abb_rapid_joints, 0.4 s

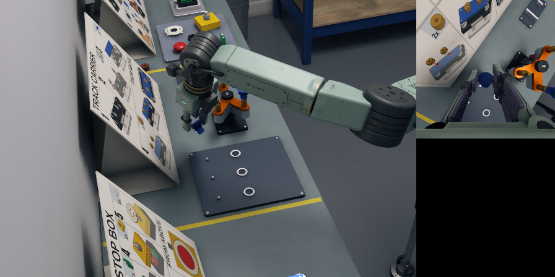R joints -42 109 84 80 60 81 14, 816 -92 105, 10 -36 -93, -83 -55 12, 29. Torso joints 584. Camera 929 915 923, -11 -75 -66, -97 21 -8
MoveAbsJ [-41.8,108.9,83.5,79.9,60.2,81.4,14.5], vmax, fine, tool0;
g_MoveTo 28.6;
Set_torso [583.8];

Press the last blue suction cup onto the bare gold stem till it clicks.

MoveAbsJ [-49.2,102.3,75.4,87.0,57.6,74.2,22.4], vmax, fine, tool0;
g_MoveTo 1.4;
